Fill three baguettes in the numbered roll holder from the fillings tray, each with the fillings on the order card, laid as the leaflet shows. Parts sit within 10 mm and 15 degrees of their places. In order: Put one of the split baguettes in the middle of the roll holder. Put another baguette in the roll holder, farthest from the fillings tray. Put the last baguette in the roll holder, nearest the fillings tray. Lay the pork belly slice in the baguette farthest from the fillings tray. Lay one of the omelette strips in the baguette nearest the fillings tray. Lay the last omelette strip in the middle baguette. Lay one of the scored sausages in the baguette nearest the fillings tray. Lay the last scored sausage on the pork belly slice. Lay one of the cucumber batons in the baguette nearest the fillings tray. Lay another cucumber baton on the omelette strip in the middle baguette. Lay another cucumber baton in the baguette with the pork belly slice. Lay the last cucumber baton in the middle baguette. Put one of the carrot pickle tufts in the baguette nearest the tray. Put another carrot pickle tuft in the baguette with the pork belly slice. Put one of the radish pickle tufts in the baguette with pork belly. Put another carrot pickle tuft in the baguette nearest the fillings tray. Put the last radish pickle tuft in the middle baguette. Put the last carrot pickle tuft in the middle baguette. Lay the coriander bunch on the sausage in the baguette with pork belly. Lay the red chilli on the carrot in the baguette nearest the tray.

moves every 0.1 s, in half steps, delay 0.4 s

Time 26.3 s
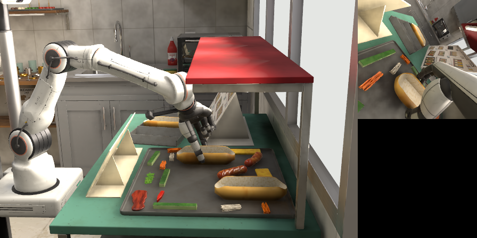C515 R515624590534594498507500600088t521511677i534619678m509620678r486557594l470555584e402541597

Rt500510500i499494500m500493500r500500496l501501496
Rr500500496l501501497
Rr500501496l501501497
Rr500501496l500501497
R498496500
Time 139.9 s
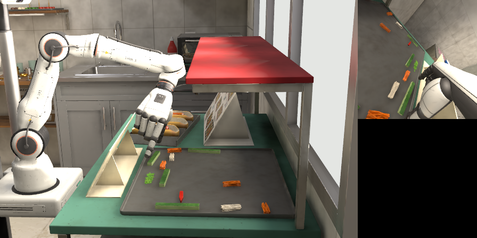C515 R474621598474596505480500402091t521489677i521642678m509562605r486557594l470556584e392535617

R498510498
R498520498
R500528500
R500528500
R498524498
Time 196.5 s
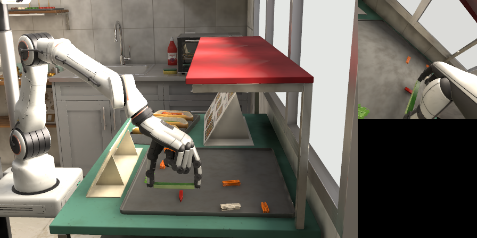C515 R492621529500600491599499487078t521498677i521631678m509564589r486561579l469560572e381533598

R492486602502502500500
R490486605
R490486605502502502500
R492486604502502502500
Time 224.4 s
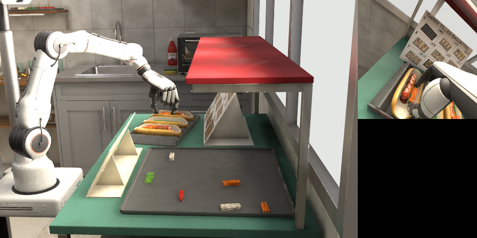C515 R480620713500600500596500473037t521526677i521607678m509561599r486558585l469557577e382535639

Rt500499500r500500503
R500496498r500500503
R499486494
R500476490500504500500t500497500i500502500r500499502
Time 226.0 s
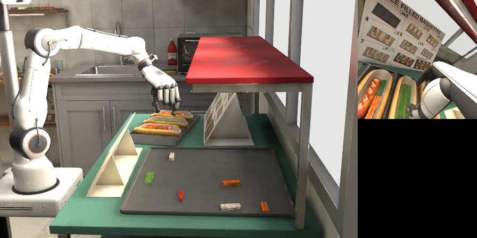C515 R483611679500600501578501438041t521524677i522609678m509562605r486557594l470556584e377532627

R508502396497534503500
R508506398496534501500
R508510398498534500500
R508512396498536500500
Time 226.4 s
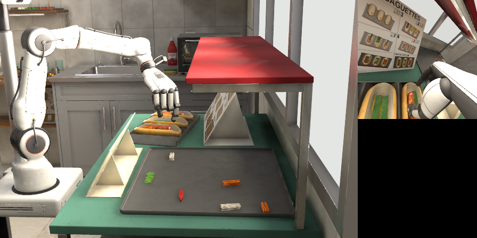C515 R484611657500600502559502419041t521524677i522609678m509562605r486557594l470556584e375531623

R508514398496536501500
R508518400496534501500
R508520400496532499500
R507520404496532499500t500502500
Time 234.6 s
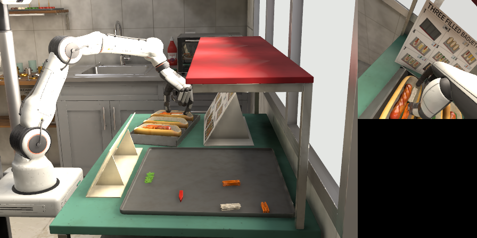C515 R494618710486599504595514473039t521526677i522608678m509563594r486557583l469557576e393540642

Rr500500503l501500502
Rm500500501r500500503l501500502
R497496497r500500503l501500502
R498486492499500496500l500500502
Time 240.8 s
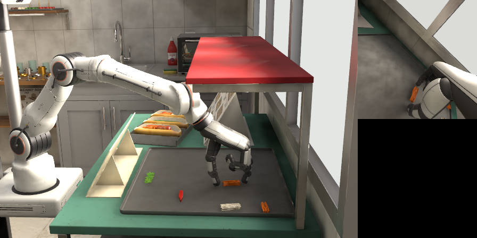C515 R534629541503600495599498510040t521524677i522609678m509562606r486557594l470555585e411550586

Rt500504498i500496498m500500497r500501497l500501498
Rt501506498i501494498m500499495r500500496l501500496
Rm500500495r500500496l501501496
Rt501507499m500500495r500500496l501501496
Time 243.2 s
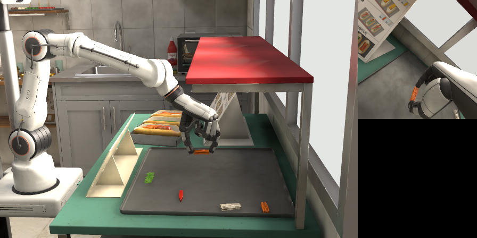C515 R512617586501600494600499496029t521532676i521601677m509564589r485561579l469559572e379531610

R457482592501508506500
R457486592502508508500
R457486592502508508500
R457490592502508508500
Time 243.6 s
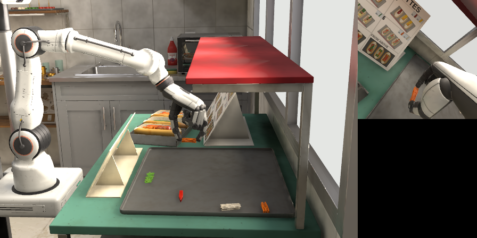C515 R504614604497600495600502491029t521532676i521601677m509564589r485561579l469559572e371530613

R457492593502508508500
R457498592504510507500
R458502589504510507500
R464506578502508508500
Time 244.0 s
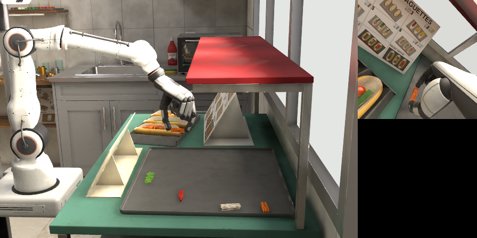C515 R493611627493600496598506483029t521532676i521601677m509564589r485561579l469559572e363529614

R472506566502506508500
R479506546
R486504528503502503500
R492502512
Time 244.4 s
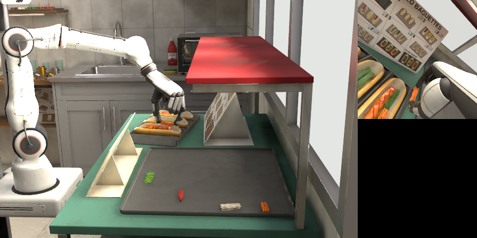C515 R483611647489599497597510476029t521532676i521601677m509564589r485561579l469559572e362529614

hold
hold
hold
hold
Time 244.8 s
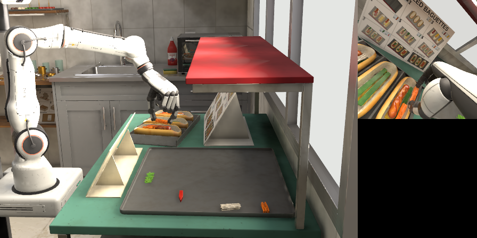C515 R479612656486599498596513473029t521532676i521601677m509564589r485561579l469559572e363529615

hold
R499500496
hold
hold
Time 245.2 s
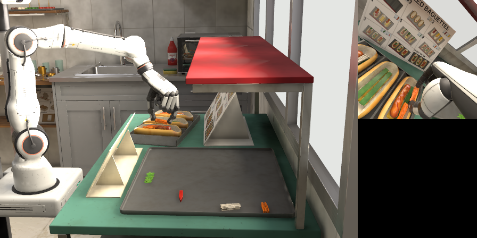C515 R479612656486599499595514474029t521532676i521601677m509564589r485561579l469559572e364529615

R500498498
hold
R500500498
R502512500500500502500
R502524502
R502528502
R500522500t500505500i501496500
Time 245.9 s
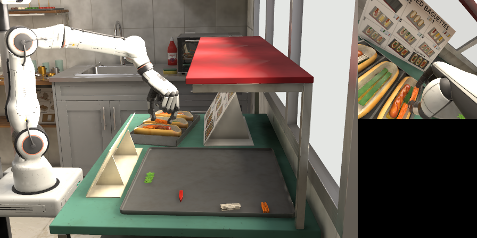C515 R479612655486599499595514474029t521532676i521601677m509564589r485561579l469559572e364529615

R500510498t500502500i500498500
R500502498t500499500i500501500
Rt500498500
Rt500498500i500502500
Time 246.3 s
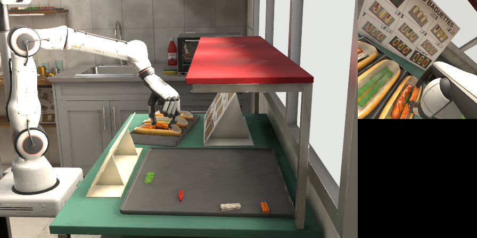C515 R480618656484599499595515474029t521532676i521601678m509564589r485561579l469559572e366529616

Rt500498500i500502500
Rt500497500i500503500
Rt500496500m500499505r500499502l500499502
Ri500502500m500498510r500497509l501497508
Rm500497511r501498506l500499506
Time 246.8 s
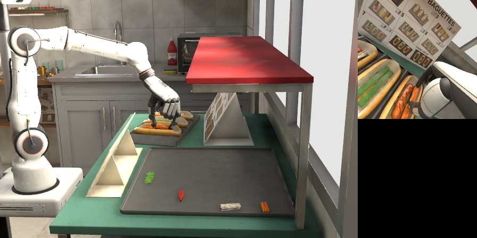C515 R480618656485599499595515474032t521530677i521603678m509564589r485561579l469559572e366529616

Ri500501500m500500509r501496506l500499503
Rm500500506r500498505l501498504
Rm500501504r500498505l502498505
Rl501498504
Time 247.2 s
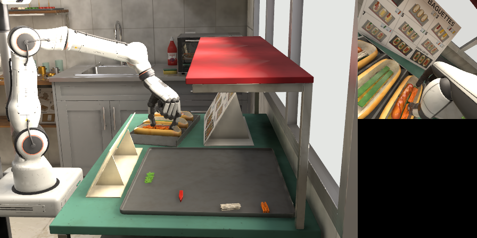C515 R480618656485599499595515474036t521526677i521606678m509562597r486559585l469557577e366529616

Rr500501502l500500502
R498496498r500501502l500500502
R499486494500502498500
R502476489499500496500t500497500i500503500
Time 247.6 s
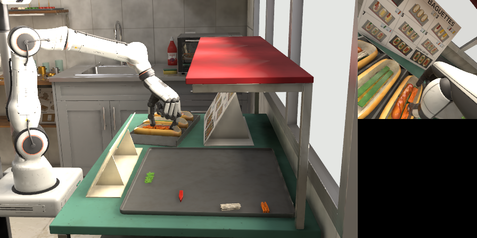C515 R480618656485599499595515474037t521526677i521607678m509562605r486556591l470555582e366529616

R505476474
R509482457500496498500i500502500
R516492435500496498500
R523498417498494498500
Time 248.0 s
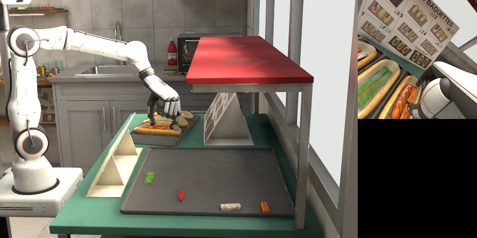C515 R480616655486599499595513473038t521526677i521608678m509562605r486557594l470555585e365529615

R528502404498494498500
R531504399499494496500
R532506397499494494500
R532504397497494495500
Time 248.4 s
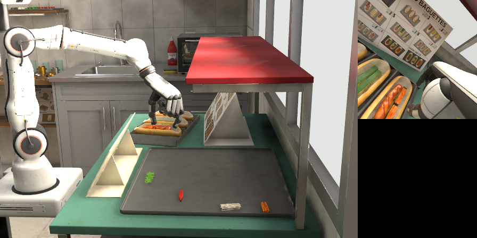C515 R484614642487599497596512477041t521523677i521609678m509562605r486557594l470555585e362529614

R530504397497494495500
R532504395497494495500
R532504395497494495500
R530504397496494493500t500502500i500498500
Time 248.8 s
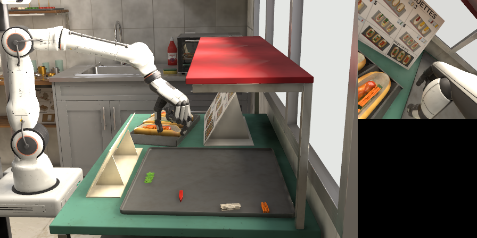C515 R490615622489599497598510481041t521523677i521609678m509562605r486557594l470555585e363529614

R530504397496492493500t500505500i500497500r500500499l500501499
R532504395497492495500t500502500i500499500r499500500l500501500
R530504397497494495500i500499500
R530504397496494493500r500500501
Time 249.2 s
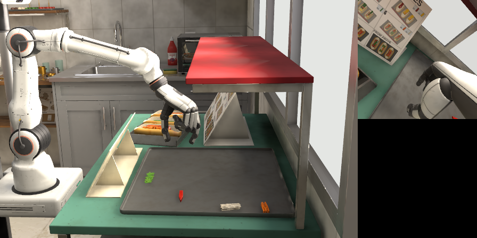C515 R499616597493600495599506487041t521524677i521609678m509562605r486557594l470555585e369530613

R531504399496494493500
R530504397499494494500
R530504397499494494500
R530504397497494495500
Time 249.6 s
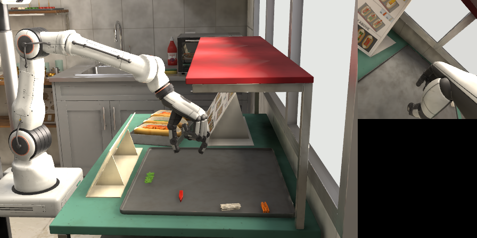C515 R506617574497600493600503493038t521526677i521607678m509562605r486557594l469556585e379531608

R531504399496494493500
R531504399498494492500
R530504397499494494500
R529504399499494494500
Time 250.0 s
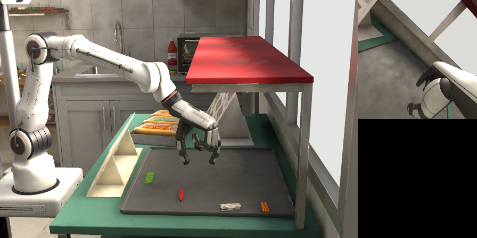C515 R512618553500600492600500497038t521526677i521607678m509562605r486557594l469556585e387534601

R529504399498494492500
R529504401498494492500
R528504412497494495500
R523502429499496494500t500498500i500502500
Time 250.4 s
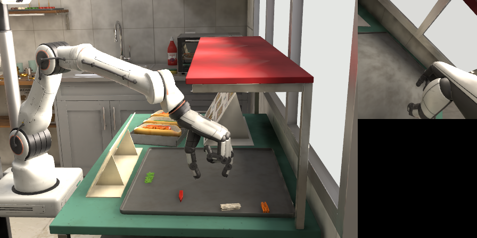C515 R521620527504600492600496503038t521526677i521607678m509562605r486557594l469556585e401544586

R515500449499498494500
R509500465497498497500
R505496487
hold
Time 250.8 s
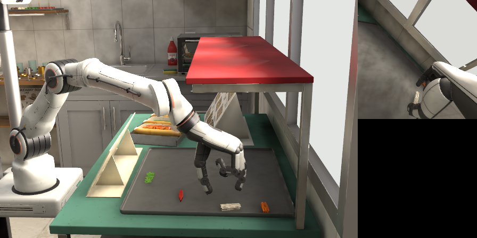C515 R527621510508599491599493508038t521526677i521607678m509562605r486557594l469556585e409554575

R498496502
hold
R498500502
R501506504501500504500
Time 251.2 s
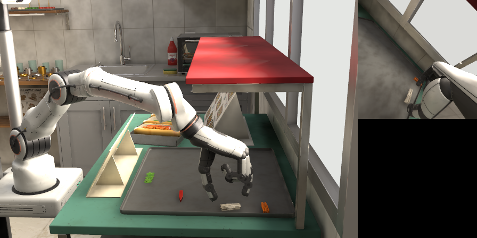C515 R529621503509599491599492509040t521524677i521609678m509562605r486557594l469556585e413561569

R505516505502498508500
R505526505500498508500
R503528503500498508500
R501524504499498506500
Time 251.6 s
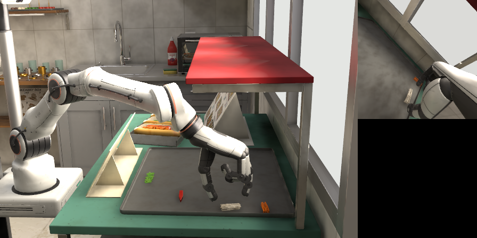C515 R529621503508599491599492509040t521524677i521609678m509562605r486557594l469556585e413562569

R500520502501500504500
R498508502500500502500
R498500500
R498500500t501507500i500495500
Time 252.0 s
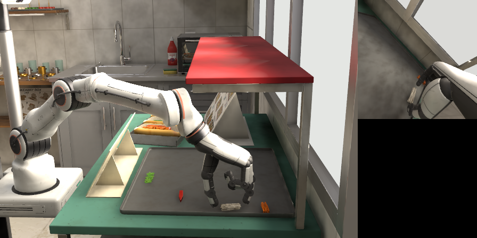C515 R530628504502600491599499511040t521524677i521609678m509562605r486557594l469556585e417566567

Rt501512500i500489500
Rt500513500i500489500
Rt500511500i500489500
Rt500501499i500499499r500500499
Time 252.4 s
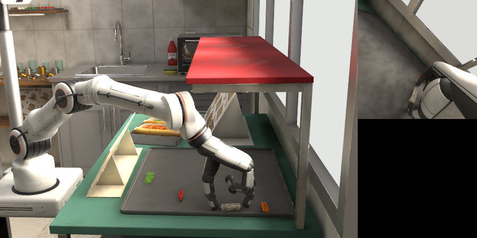C515 R530629504501600492599500511040t521524677i521609678m509562605r486557594l469556585e417567567

Rt501504498i501495498m500500496r500500496l501500497
Rt501505498l501501496
Rt501507499i501493499m500500495r500500496
Rm500500495r500500496l501501496
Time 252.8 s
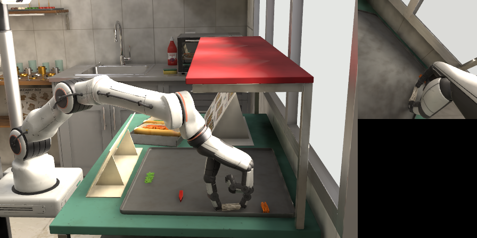C515 R530629504501600492599500511028t521533677i521601679m509562605r486557594l469556585e417567567

Rr500500496
Rm500500496r500501496l500501497
R497494505500500498500m500500496r500501496l500501497
R496484509499500494500
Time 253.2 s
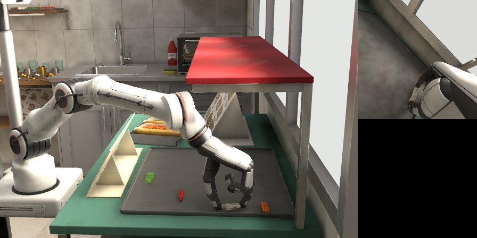C515 R530629504501600492599500511028t521532676i522600677m509562600r486557589l470557581e417567567

R490474521501502494500m500500496r500501496l500501497
R484472538501504494500m500501496l500501497
R480478560499504496500
R477482579500504498500m500502498r499502498l500500498
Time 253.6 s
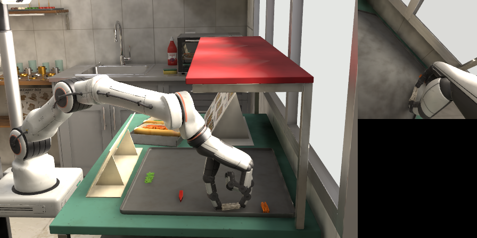C515 R530628504503600491599498511027t521533676i522600677m509562594r486557584l470558576e416565568

R474484594500506500500
R471482601500506500500
R472482605500504500500r500502499
R472484607500504502500
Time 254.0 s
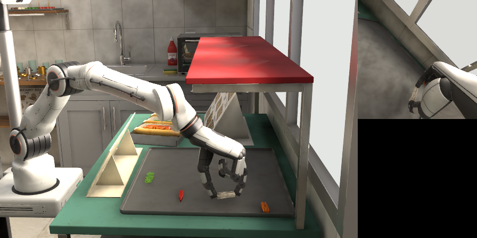C515 R526624516506599491600495508028t521533676i522600677m509563590r486559581l469559573e408552577

R474484604501506504500
R472482603501506504500
R472482605500504502500
R474484604500504502500
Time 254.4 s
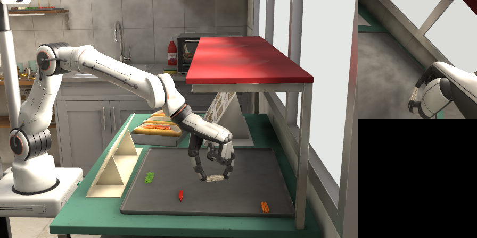C515 R520620539506599491600494503028t521533676i522600677m509564589r486561579l469559572e396539592

R474484604503504503500
R474484602503504503500
R474482602500506502500
R474484604500506502500
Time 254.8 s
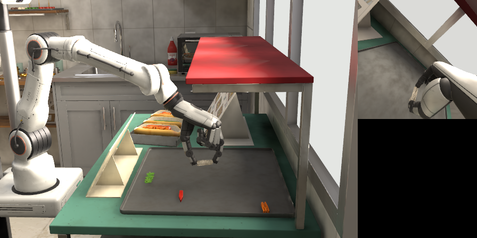C515 R515618559505599490600495499028t521533676i522600677m509564589r486561579l469559572e388534601

R474484602502504502500
R474484604502504502500
R474484602502506502500
R474486604503506503500
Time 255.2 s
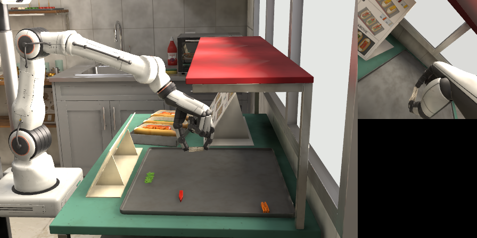C515 R509614585504599490600495494028t521533676i522600677m509564589r486561579l469559572e374530611

R474486602501504504500
R474488604501504504500
R474488602502506502500
R474490602502506502500
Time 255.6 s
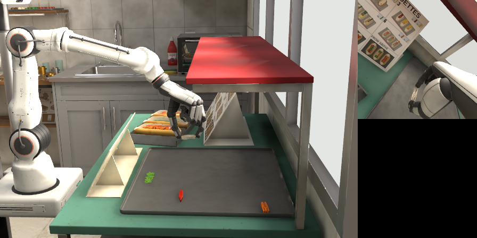C515 R504611605503600491599496490028t521533676i522600677m509564589r486561579l469559572e367529613

R474490602503504503500
R474490604503504503500
R474494604503506503500
R474500604502506502500
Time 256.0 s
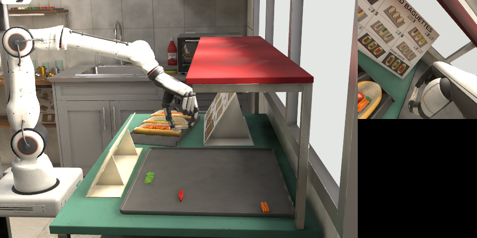C515 R497609630502600490599497485028t521533676i522600677m509564589r486561579l469559572e363529614

R476504604502506502500
R475508602501506504500
R475514602501506504500
R475518602503506503500
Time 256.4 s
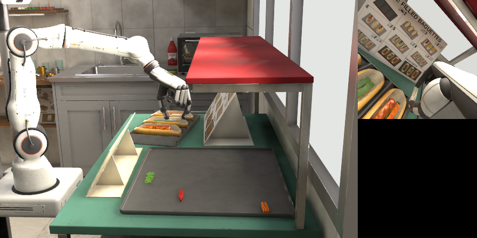C515 R491608654501600491598498481028t521533676i522600677m509564589r486561579l469559572e365529616

R475518592503506503500
R479518579502504502500
R484516559502502502500
R488512539502502502500
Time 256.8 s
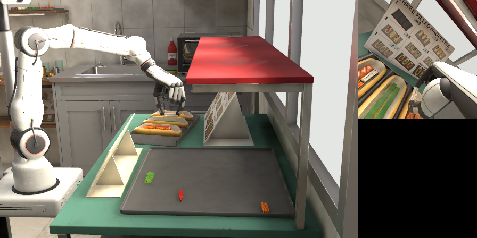C515 R486610676499600491597499476028t521533676i522600677m509564589r486561579l469559572e373530623

R495506522
hold
hold
hold
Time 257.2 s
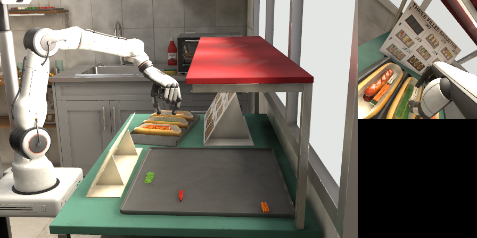C515 R482614691498600491596499473028t521533676i522600677m509564589r486561579l469559572e377532629

R498498498
hold
hold
R498498498
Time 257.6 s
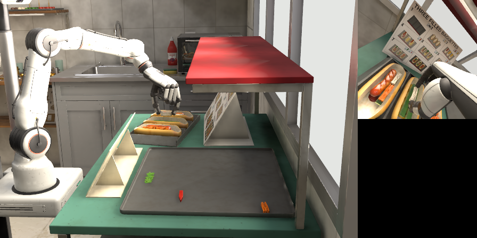C515 R482614692498600492596500473028t521533676i522600677m509564589r486561579l469559572e378532630

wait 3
R499510496
R499524494500500502500
R497528495
R497522497t501505499i500496499
R498512498t500502500i500499500
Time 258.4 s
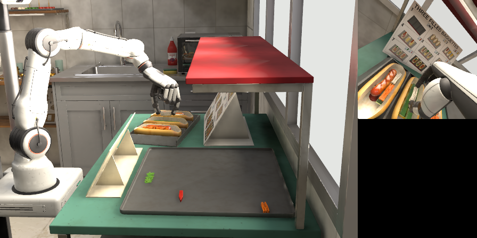C515 R482614692498600492596500473028t521533676i522600677m509564589r486561579l469559572e377532630

Rt500499500i500501500
Rt500498500i500501500
Rt500498500i500502500
Rt500498500i500502500
